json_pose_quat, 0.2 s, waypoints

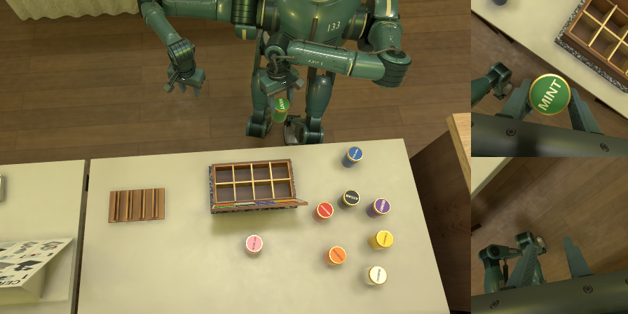R 308 -378 914, 0 0 -100, -22 -98 0, 40. L 356 -69 970, 29 19 -94, 55 -83 0, 51. Base. Camera 912 -139 1929, -35 -5 -93, -13 99 0
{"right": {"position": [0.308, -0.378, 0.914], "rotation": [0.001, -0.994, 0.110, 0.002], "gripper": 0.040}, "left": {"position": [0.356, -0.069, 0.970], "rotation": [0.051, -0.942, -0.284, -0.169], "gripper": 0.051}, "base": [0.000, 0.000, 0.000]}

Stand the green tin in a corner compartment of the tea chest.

{"left": {"gripper": 0.043}, "base": [0.031, -0.034, 0.028]}
